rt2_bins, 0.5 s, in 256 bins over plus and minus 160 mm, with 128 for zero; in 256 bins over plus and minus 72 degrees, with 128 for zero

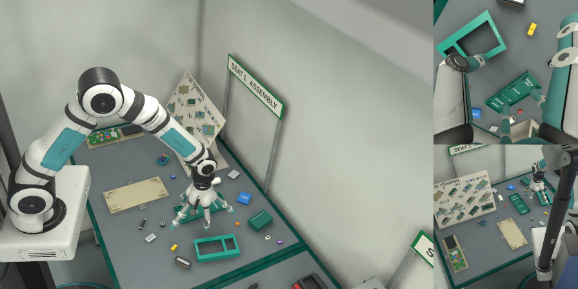R 540 121 99, -1 -1 -100, -29 96 0, 106, tips 0 -62 146, 113 -37 129, 36 49 147, -36 49 147, -113 -37 129. Base. Camera 445 -785 1182, 11 76 -64, 99 -8 7

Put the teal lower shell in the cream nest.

0 137 205 100 128 128 137 80 128 128 128 128 128 128 128 128 128 128 128 128 128 128 128 128 128 128
